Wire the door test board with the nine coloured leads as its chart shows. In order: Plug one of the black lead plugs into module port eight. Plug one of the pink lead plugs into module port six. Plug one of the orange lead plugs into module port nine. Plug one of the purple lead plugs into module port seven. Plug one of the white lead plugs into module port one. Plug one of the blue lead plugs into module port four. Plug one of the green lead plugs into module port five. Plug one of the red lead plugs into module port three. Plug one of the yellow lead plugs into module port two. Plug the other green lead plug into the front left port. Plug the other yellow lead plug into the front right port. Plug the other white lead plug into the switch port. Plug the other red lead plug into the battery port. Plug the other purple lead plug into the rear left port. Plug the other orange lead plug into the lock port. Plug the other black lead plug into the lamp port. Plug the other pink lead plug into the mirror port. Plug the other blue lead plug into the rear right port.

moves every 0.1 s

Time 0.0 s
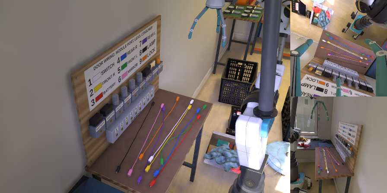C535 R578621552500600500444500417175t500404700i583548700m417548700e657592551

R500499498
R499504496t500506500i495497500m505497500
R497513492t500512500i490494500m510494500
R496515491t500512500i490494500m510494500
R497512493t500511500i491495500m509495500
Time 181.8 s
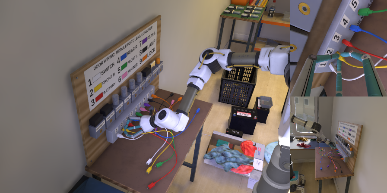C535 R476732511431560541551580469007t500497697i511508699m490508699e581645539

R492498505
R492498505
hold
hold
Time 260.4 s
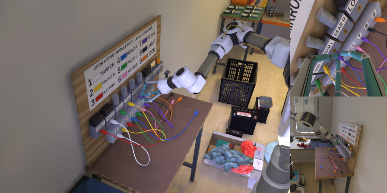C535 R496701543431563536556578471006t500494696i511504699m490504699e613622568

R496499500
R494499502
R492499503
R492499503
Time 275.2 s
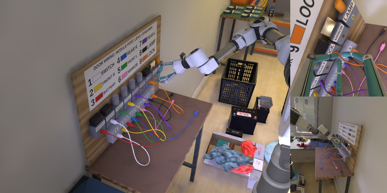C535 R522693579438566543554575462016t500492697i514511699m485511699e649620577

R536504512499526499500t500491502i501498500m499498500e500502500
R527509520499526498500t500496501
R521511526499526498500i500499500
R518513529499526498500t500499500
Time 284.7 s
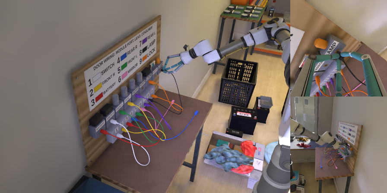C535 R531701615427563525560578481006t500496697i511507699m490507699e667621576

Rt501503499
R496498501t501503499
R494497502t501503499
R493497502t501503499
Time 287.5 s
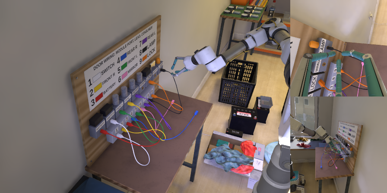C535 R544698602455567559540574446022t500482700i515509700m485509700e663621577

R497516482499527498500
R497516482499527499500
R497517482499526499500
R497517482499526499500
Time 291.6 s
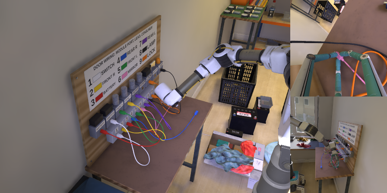C535 R544749597527571565472570434009t500491698i510504699m488505699e602647557

Ri485493495m514494495
Rt500511496i484492494m516493494
R501500499t500512496i482492493m517492493
R501492498500498500500t500513496i481491492m518492493
R500482496500495500500t500514495i480490491m520491492e506486509
R500469493500489500500t500514495i478490491m521490492
R499459490501484500500t500514495i477489490m522489491
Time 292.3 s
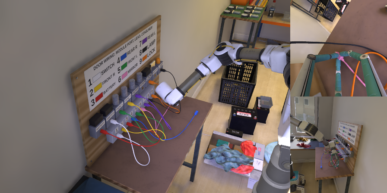C535 R544746596524571566475570433007t500494698i510504699m489505699e604644559

R500456488502479499500t500514494i476488489m523488489
R500458487502477499500t500515494i475487488m525487489
R500461488502475500500t500515494i473486488m526487488
R501463490502475500500
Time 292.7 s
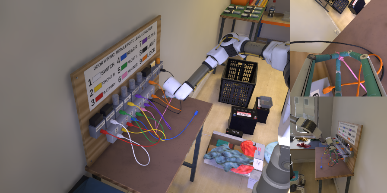C535 R543733593508570571492571430006t500495697i510504699m489505699e612636566

R502465491502475500500
R502466492502475500500
R502468492502475500500e538480516
R502468493502475500500e541481515
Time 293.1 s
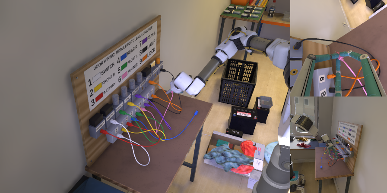C535 R542724591491569572508572432006t500495697i510504700m489505699e624630572

R502468494502475501500e543486513
R501469495502475501500e549492512
R500470497502475501500e550494510
R499471499502475501500
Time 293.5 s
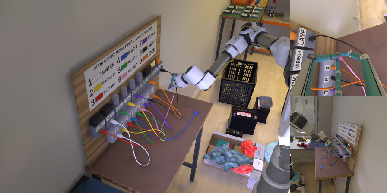C535 R541714589469567567527574438006t500495697i510504700m489505699e637626576

R499471500502475501500
R498471501502475502500
R498472501502475502500
R498473502502474502500
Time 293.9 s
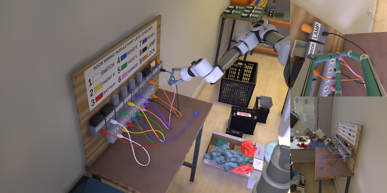C535 R539706589454566559540575448006t500495697i510504700m489505699e652623577

R497476503502474502500
R495481504502474502500
R486489509501477502500
R475497515501480501500
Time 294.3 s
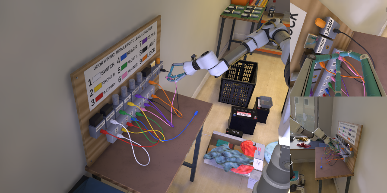C535 R536699590437564544552577463006t500495697i510504700m489505699e665622577

R469502517501486501500
R471504515
R480502510
R489500504
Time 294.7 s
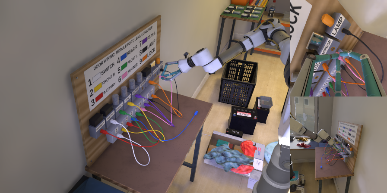C535 R527700595432563536556577471006t500495697i510504700m489505699e661622577

hold
hold
hold
hold
R499499500
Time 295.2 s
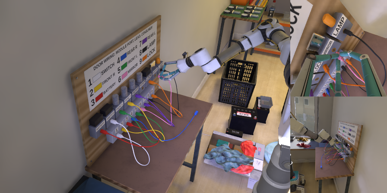C535 R525701595431563536556578471006t500495697i510504700m489505699e660622577

R498499501
R497499501
hold
R496498501
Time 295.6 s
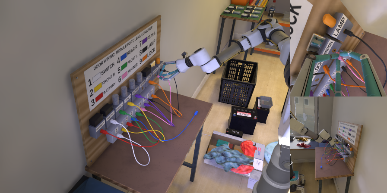C535 R524701596431563536556578471006t500495697i510504700m489505699e659622577

R494498502
R492498503
R492498503
R493498502500499500500
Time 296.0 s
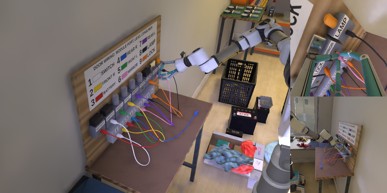C535 R523701597431563536556578471006t500495697i510504700m489505699e657622577

R494498502
hold
R496498501500500500500t500514494i473485486m527486487
R497499500
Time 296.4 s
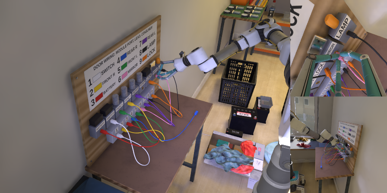C535 R521701598431563536556577471005t500496697i510505700m489505699e656622577

hold
hold
R496498500
R495498501e496498500
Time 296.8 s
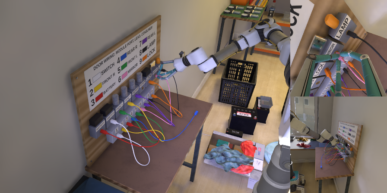C535 R521701598431563536556577471005t500496696i510505700m489506699e656622577

R493498502e494498500
R492498502e494498500
R492498502e494499500
R493498502e496499500
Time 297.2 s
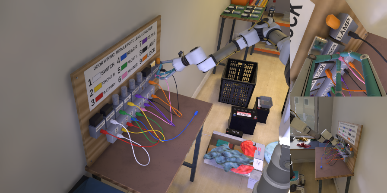C535 R520701598432564536556577471005t500497696i510505699m489506699e654621577

hold
Rt500511496i472485486m527484487
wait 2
R498499499t500505498i486492494m514492494
R501497498t500499500i500499500m501500500
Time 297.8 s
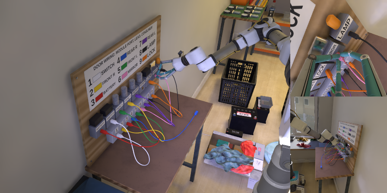C535 R520701598432564536556577471005t500498696i510505699m489506699e654621577

R507489495500501500500i501500500m499501500
R516480490500503500500t500498500i501501500m499501500
R530475482499509500500t500498500i501501500m499501500
R543477474499516499500t500497500i501502500m498501500
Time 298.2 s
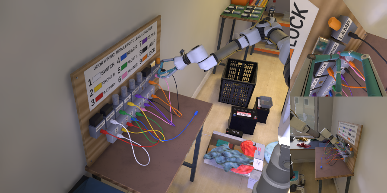C535 R523697597433564537555577469009t500496696i512506700m487507700e658620577

R548485470499521499500t500491502i504503500m497502500
R546493470499524498500t500490503m498501500
R541502473499525498500t500491503
R536507476499526498500
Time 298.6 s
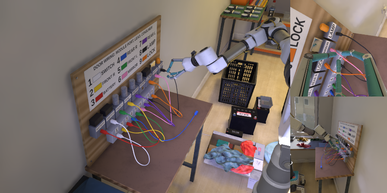C535 R538694589444565551548576455021t500485699i516509700m485509700e662620577

R532510478499526499500t500497501e476502501
R530511479499526499500e473502501
R530512480499526499500e470503500
R530512480498526498500e471502500
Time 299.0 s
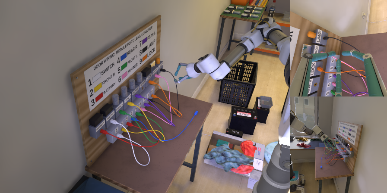C535 R547697584458566562536575444023t500482699i516509700m485509700e654621577

R530512480498526498500
R530512480498526498500
R530511480499526499500
R530511481499526499500
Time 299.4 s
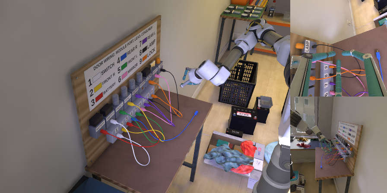C535 R559702578480568570518573434023t500482700i516509700m485509700e644623577

R530512481499526499500
R530512482499526499500
R530512482498526500500
R529512482498526500500
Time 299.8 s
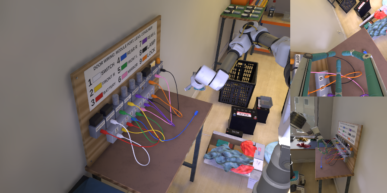C535 R570706573500569572499572431023t500482700i516509700m485509700e636626575

R529514482498525500500
R527518483498525500500e486508496
R524530486498525500500
R518542489498525500500
